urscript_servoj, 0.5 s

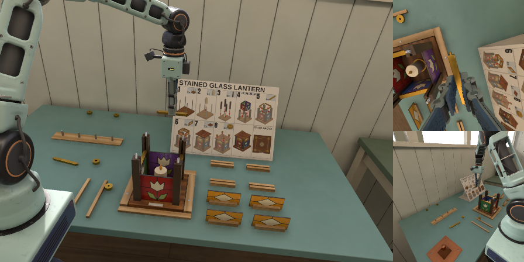R joints 1 30 -48 90 23 70 38, 448 -294 243, 0 -1 -100, 100 0 0, 11. Torso joints 357. Base. Camera -375 -400 657, 86 2 -51, 7 -99 8
servoj([0.0145, 0.5255, -0.8320, 1.5691, 0.3960, 1.2168, 0.6583])
rq_move(234)
set_torso([0.357])
set_base([0.000, 0.000, 0.0000])

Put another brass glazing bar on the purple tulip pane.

servoj([-0.0281, 0.3880, -0.8745, 1.7853, 0.3265, 1.1162, 0.6184])
rq_move(252)
